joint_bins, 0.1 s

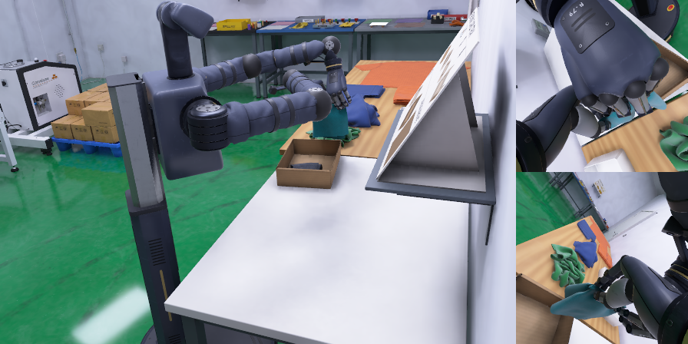R joints 88 -7 -90 76 35 -53 45, 594 242 1033, 47 8 -88, 56 75 36, 4, tips 14 32 125, 22 51 126, 4 52 126, -13 48 122, -28 49 109. L joints 91 27 -77 58 101 -91 -103, 660 182 1032, 42 13 -90, 56 75 36, 6, tips 14 -29 125, 21 -49 125, 4 -51 125, -13 -47 122, -28 -49 109. Torso joints 683. Base. Camera -155 -1334 1575, 27 86 -42, 94 -33 -8

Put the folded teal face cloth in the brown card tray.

128 128 128 128 128 128 128 0 128 128 128 128 128 128 128 128 128 128 128 128 128 128 128 128 128 128 128 128 128 128 0 128 128 128 128 128 128 128 128 128 128 128 128 128 128 128 128 128 128 136
